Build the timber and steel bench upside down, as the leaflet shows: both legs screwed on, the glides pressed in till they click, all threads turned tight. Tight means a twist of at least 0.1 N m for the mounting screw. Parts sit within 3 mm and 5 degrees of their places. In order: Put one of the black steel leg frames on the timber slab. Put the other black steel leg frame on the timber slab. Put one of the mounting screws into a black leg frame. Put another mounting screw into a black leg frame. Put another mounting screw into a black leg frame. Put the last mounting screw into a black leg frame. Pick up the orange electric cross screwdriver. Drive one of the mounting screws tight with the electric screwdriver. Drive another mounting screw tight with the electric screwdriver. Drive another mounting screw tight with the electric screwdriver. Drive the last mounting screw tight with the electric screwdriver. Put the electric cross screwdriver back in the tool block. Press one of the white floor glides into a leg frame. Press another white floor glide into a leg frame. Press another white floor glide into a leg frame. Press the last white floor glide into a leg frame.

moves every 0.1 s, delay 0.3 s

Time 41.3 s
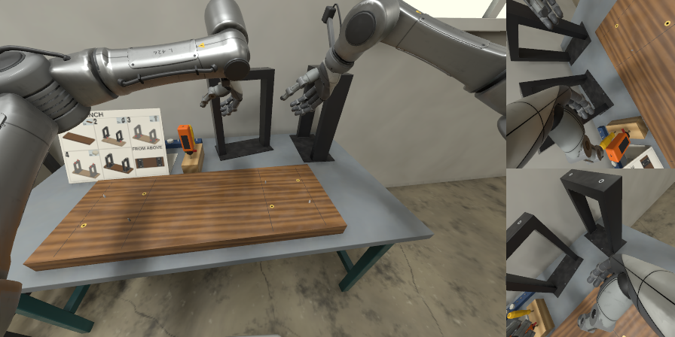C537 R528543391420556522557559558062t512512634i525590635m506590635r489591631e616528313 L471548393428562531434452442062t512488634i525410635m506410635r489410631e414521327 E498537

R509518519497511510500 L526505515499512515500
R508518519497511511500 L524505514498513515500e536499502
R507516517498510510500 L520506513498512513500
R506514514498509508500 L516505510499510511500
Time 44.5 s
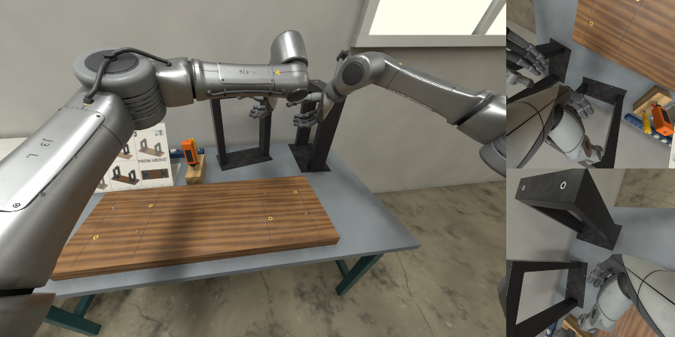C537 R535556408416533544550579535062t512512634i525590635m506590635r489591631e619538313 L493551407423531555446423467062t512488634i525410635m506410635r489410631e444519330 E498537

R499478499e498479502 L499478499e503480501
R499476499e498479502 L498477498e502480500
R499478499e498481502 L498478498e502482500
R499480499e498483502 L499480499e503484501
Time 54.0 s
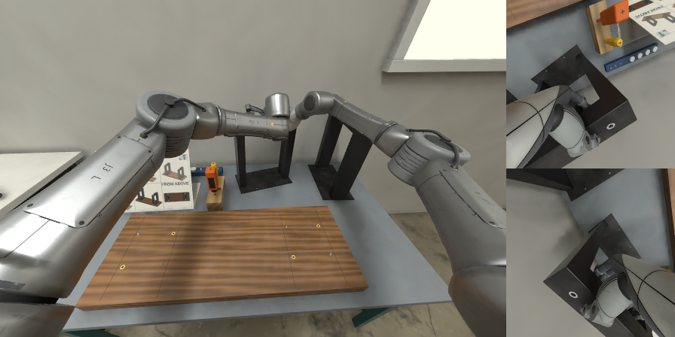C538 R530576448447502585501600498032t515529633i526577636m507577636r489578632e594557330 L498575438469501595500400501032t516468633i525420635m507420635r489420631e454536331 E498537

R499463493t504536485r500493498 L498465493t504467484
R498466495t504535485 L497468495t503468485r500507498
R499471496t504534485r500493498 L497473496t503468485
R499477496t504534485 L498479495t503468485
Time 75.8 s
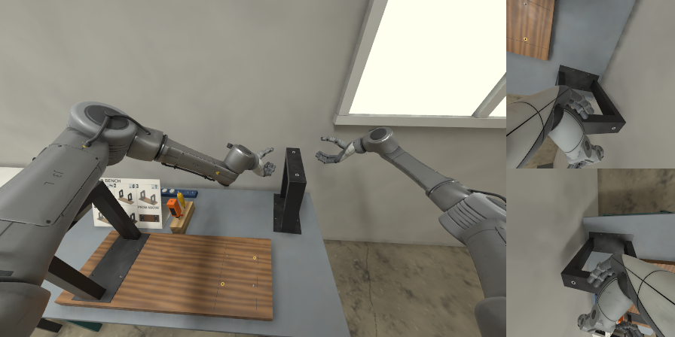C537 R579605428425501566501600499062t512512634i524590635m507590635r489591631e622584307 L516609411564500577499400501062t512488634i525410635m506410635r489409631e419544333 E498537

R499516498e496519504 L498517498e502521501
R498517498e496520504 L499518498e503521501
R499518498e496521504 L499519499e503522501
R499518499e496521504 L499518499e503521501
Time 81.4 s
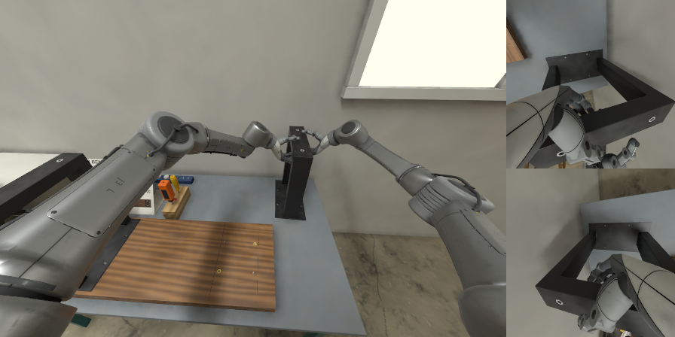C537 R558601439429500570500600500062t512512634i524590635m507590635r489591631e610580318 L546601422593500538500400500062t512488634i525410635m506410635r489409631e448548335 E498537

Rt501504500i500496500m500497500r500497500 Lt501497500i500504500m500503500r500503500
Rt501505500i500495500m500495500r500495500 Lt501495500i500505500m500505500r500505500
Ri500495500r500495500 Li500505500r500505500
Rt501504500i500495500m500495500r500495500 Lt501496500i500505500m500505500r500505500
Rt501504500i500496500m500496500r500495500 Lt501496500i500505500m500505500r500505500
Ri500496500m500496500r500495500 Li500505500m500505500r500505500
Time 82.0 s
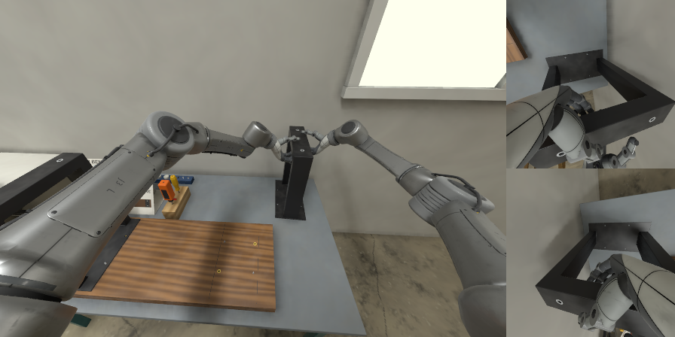C537 R558601439429500570500600500054t513516634i524585635m506586635r489587631e610580318 L546601422593500538500400500054t513484634i525414635m506414635r489414631e448548335 E498537

Rt501503500i500496500m500496500r500495500 Lt501496500i500505500m500505500r500505500
Rt500503500i500496500m500496500r500495500 Li500504500m500505500r500505500
Rt500503500i500496500m500496500r500495500 Lt501496500i500504500m500505500r500505500
Rt500503500i500496500m500496500r500495500 Li500499500m500499500r500505500
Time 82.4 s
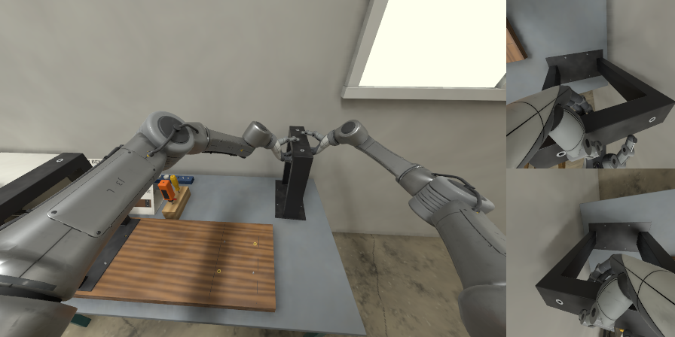C537 R558601439429500570500600500045t514520634i524580635m506581635r489581631e610580318 L546601422593500538500400500043t514480634i525421635m506420635r489420631e448548335 E498537

Rt500503500i500501500m500496500r499500500 Lt501496500i500499500m500499500r500501500
Rt500503500m500501500r500501500 L498498498500500500500
R499497498t500503500 Lt501496500
Rt500503500
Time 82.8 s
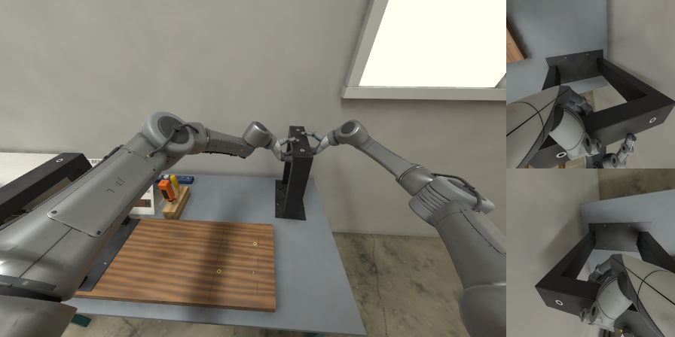C538 R558601439429500570500600500038t514523634i524577635m506577635r489577632e610580318 L546601422593500538500400500038t514476634i525421635m506422635r489423632e448548334 E498537

Rt500503500i500501500 L499499498t499500500
Rt500503500 Lt501486497i499509499m500505499r500503499
Rt500505500i500497500m500498500r500498499 Lt503470490i498517496m500509497r500506499
Rt502520495i499488498m500493498r500496499 Lt504460484i498523493m500512496r500507498
Rt503534487i499480495m500489497r500494499 Lt504462484r500507498
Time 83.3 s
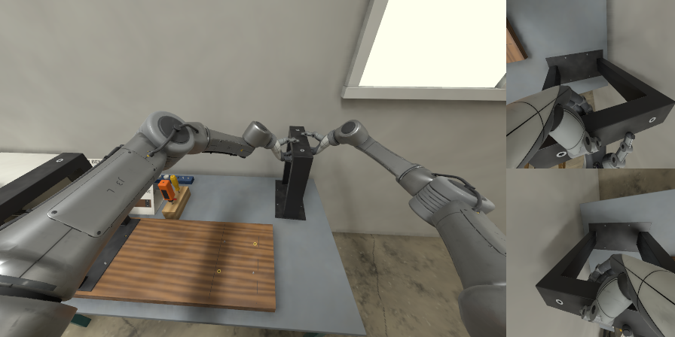C537 R558601439429500570500600500037t515527634i524580635m506579635r489579632e610580318 L546601422593500538500400500035t515474634i525422635m506422635r489423632e448548335 E498537

Rt504538484i498478494m500487496r500493499 Lt504461484i498523493m499513496r500507498
R499498498t504539483i498477493m499486496 L498498498t504461484
R499496498t504538484r500493498 L498496498t504461484
R499493498t504538484 L498493498t504461483
R499489498t504538483 L498489498t504461484
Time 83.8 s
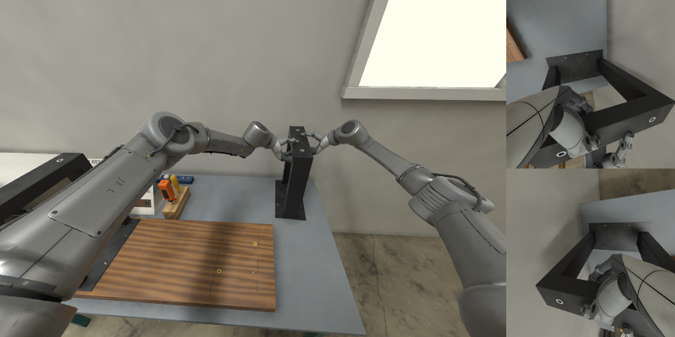C537 R558601439429500570500600500032t515529634i524577635m507578635r489578632e610580318 L546601422593500538500400500032t515472634i525424635m506423635r489423631e448548335 E498537

R499485498t504538483 L498485498t504462484
R499479498500501501500t504537484m500485495 L498480498t503464484i498525492r500508498
R499472497t503535485i498474493m500483495 L498474497t504464484i498526492r500507498
R498466495t504535484i498474493m500484495r500493499 L498468495t504466484r500507498
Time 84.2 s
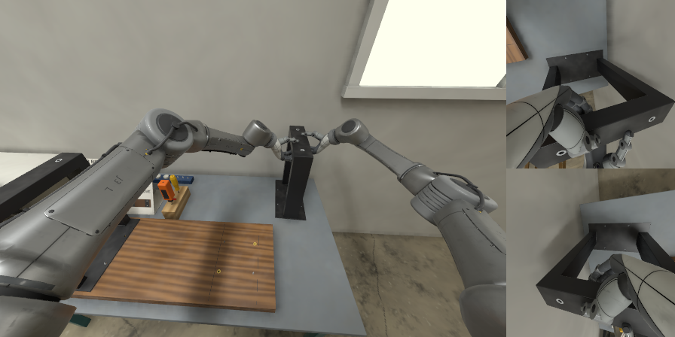C538 R558600438429501570501600499032t515531633i524579635m506579636r489579631e611578317 L546600421593501538501400500032t516468633i525421636m506420636r489420632e447545333 E498537

R497464494t504534484r500493499 L497463493t504466484
R497463495t504534484 L497466494t504466485r500507499
R498469496t504534484 L497471496t503467485r500506499
R498475497t504534484r500493498 L497477497500500498500t503467485
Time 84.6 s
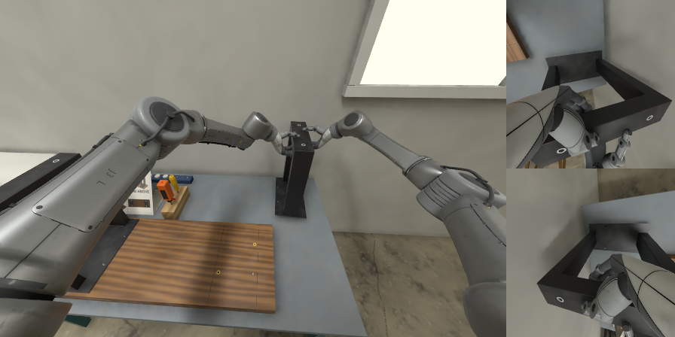C538 R558591437429502571501600499032t516533633i524581636m507581636r489582632e612573316 L546591420593501538501400500032t516466633i525418636m506418636r489418631e446538331 E498537

R498479497t504533484 L498481497t503468485
R498482497t503533485 L498483496t503468485
R498486495t503533485r500493499 L498487495t503468485
Rt503533485r500494499 Lt503468485
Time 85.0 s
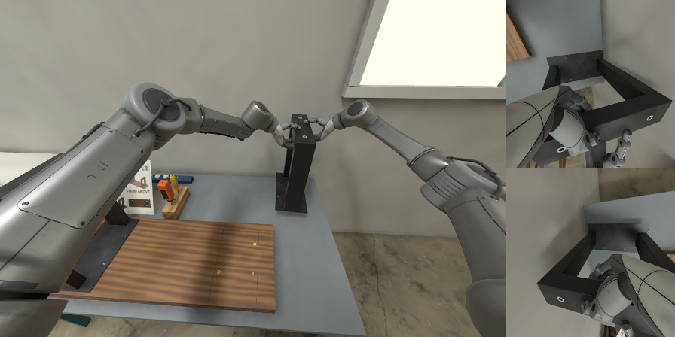C538 R558583438429502571501600499032t516535633i525582636m507583636r489583632e612568317 L546583421593501538501400500032t516465633i525418636m506417636r489417632e447533331 E498537

Rt503533485 Lt503468485
Rt503533485 Lt503468485
Rt503532485 Lt503468485
Rt503532485 Lt503468485
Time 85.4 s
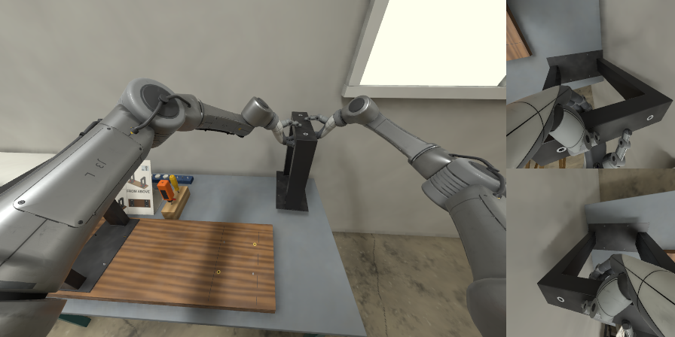C538 R558581438429502571501600499032t516535633i525583636m507583636r489583632e612567317 L546581421593501538501400500032t516465633i525418636m506417636r489417632e447532331 E498537

Rt503532485 Lt503468485
R497491494t503532485 Lt503468485
R497490492t503532485 L497493495500500498500t503468485
R497489492t503532485 L497493495t503468485
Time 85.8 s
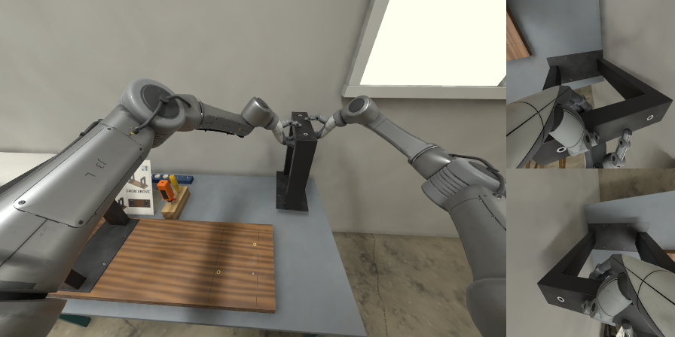C538 R558581438429502571501600499032t516535633i525583636m507583636r489584632e612567317 L546581421593501538501400500032t516465633i525418636m506417636r489417632e447532330 E498537

Rt503532485 L498493496500499498500t503468485
Rt503532485r499494499 Lt503468485
Rt503532485 L498494496t503468485
Rt503532485 Lt503468485
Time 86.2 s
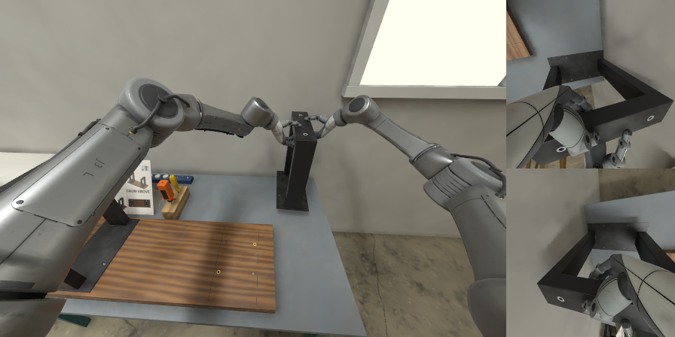C538 R558581437430502571501600499032t516536633i525583636m507584636r489584632e612567317 L546581420593500538500400500032t516465633i525418636m506417636r489417632e446532331 E498537

R497492493t503531485 L497494495t503468485
R496492490t503531485 L497494492t503468485
R496492487t503531485 L497494490t503468485
R496492486t503531485 L496493488t503468485
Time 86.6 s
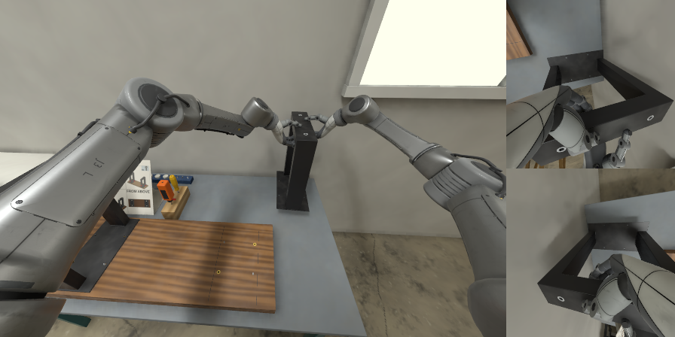C538 R558581437429502571501600499032t516536632i525584636m507584636r489585632e613567316 L546581420593500538500400500032t516465633i525418636m506417636r489417632e446532330 E498537

R496492488t503531485 L497493490t503468485
Rt503531485 Lt503468485
Rt503531485 Lt503468485
Rt503531485 Lt503468485
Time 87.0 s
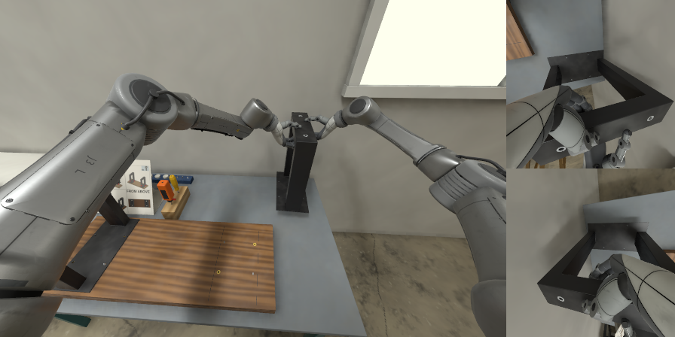C538 R557581434430502571501600499032t516536632i525584636m507584636r489585632e615567315 L545581417593500538500400500032t516465632i525418636m506417636r489417632e443530330 E498537

R497491495t503531485 Lt503468485
Rt503531485 Lt503468485 B499502499
Rt503531485 Lt503468485 B494508499
Rt503531485 L497492495t503468485 B488518499
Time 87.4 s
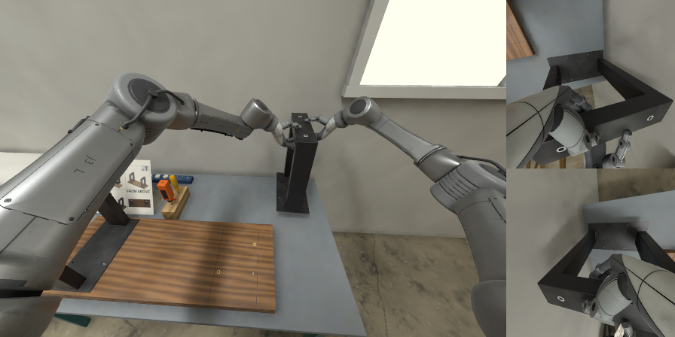C538 R557581434430502571501600499032t516536632i525584636m507584636r489585632e615567314 L545582417593500538500400500032t516465632i525418636m506417636r489417632e443530330 E498537

Rt503531485 Lt503468485 B482527498
Rt503531485 Lt503468485r500507499 B476536497
Rt503531485 Lt503469486 B471543497
Rt503531485 Lt503469486 B468549497
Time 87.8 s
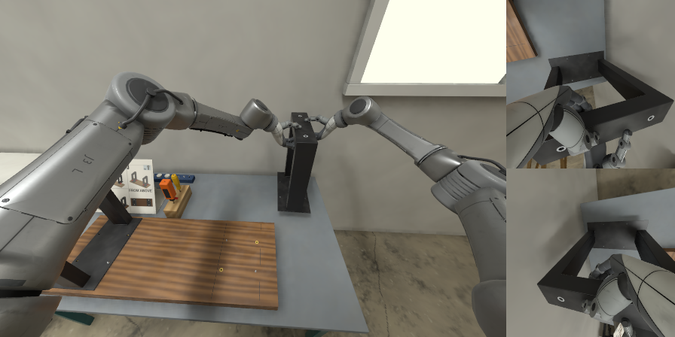C538 R556581433429501571501600499032t516536632i525584636m507584636r489585632e614567313 L545582416593500538500400500031t516465632i525417636m506417636r489416632e440530329 E498537

Rt503531485 Lt503468486 B465553496
Rt503531485 Lt503468485 B463555496
Rt503531485 Lt503468485 B463555496
Rt503531485 Lt503468485 B464555496
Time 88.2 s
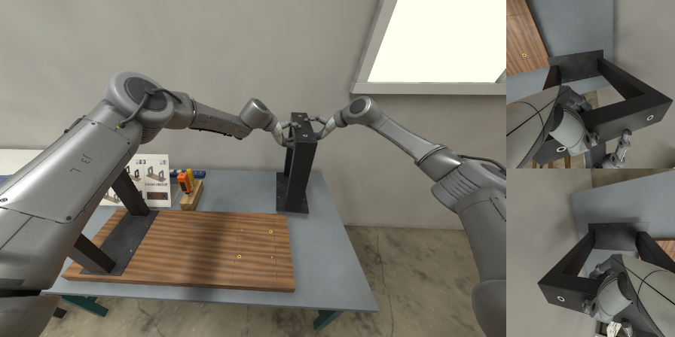C538 R556581434429502571501600499032t516536632i525584636m507584636r489585632e615567315 L545581417593500538500400500032t516465632i525417636m506417636r489416632e442530330 E498537

Rt503531485 Lt503468485 B466552496
Rt503531485 Lt503468485 B468548497
Rt503531485 Lt503468485 B472542497
Rt503531485 Lt503468485 B477535497
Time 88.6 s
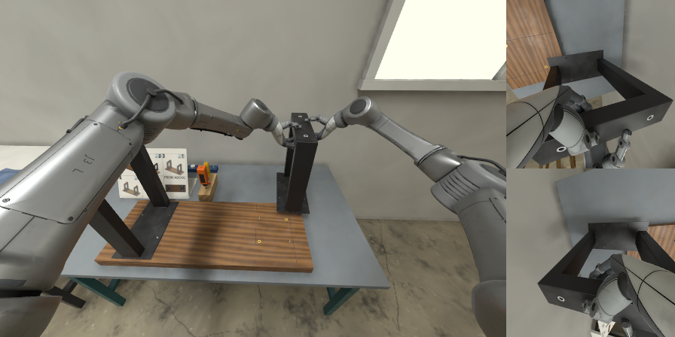C538 R557581434429502571501600499032t516536632i525584636m507585636r489585632e615567315 L545581417593500538500400500032t516465632i525417636m506417636r489416632e443530331 E498537

Rt503531485 Lt503468485 B482527498
Rt503531485 Lt503468485 B488517499
Rt503531485 Lt503468485 B495507500
Rt503531485 Lt503468485
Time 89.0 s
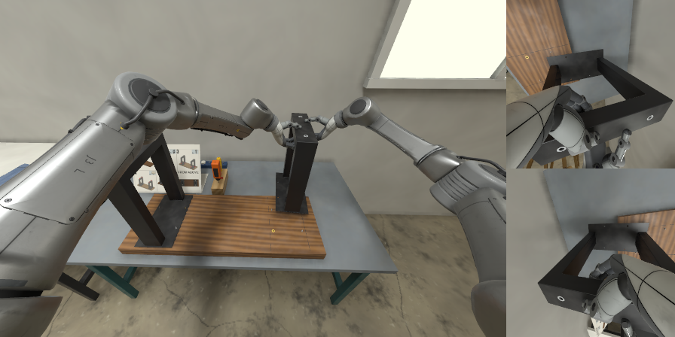C538 R557581434429502571501600499032t516537632i525584636m507585636r488585632e616568315 L546581417593500538500400500032t516465632i525417636m506417636r489416632e445530331 E498537

Rt503531485 Lt503468485
Rt503531485 Lt503468485
Rt503531485 Lt503468485
Rt503531485 Lt503469485
